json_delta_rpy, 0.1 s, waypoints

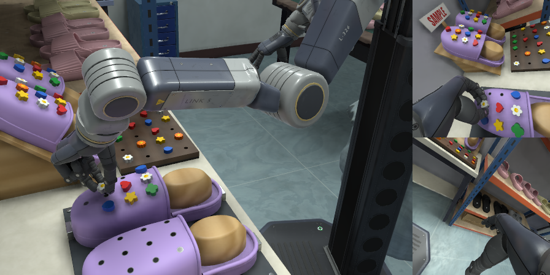R 139 -287 12, 0 0 -100, 100 0 0, 96, tips 15 -12 123, 21 106 124, 4 106 125, -13 107 122, -28 104 102. L 570 359 101, -15 -5 -99, -79 61 9, 13, tips 14 -32 125, 24 -60 125, 6 -60 126, -10 -43 56, -22 -42 51. Base. Camera 456 934 523, -8 -86 -51, -100 9 1

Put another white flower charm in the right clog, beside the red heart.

{"right": {"position": {"x": -0.6, "y": 0.1, "z": 0.5}, "rotation": {"roll": 0.0, "pitch": 0.3, "yaw": 0.1}}, "left": {"position": {"x": -0.9, "y": -0.6, "z": -8.7}, "rotation": {"roll": 0.1, "pitch": -0.4, "yaw": 0.0}, "grip": 0.00, "thumb": {"thumb_x": 0.3, "thumb_y": -8.2, "thumb_z": -2.0}, "index": {"index_x": -0.4, "index_y": 2.5, "index_z": -0.7}, "middle": {"middle_x": 0.0, "middle_y": 4.0, "middle_z": -2.0}, "ring": {"ring_x": 0.0, "ring_y": 0.0, "ring_z": 2.2}, "little": {"little_x": 0.9, "little_y": 1.0, "little_z": 1.3}}, "base": {"forward": 0.0, "left": -0.2, "turn_left": 0.0}}
